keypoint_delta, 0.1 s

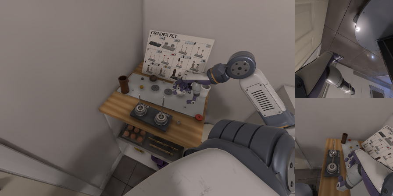R 141 369 343, -31 92 -25, -63 0 78, 34, tips 16 13 112, 15 82 117, 6 43 74, -10 40 66, -22 40 59. L -213 830 -155, 57 21 -80, 48 -87 12, 96, tips 15 12 123, 21 -106 124, 4 -106 125, -13 -107 122, -28 -104 102. Base. Head -37 47. Camera 1412, 0 73 68, 100 0 0

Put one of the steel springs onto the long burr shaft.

R529548495478500515504500499t501512494i501490491m500500500r500500500l500500500 L500500500499500500499500500 B500500500
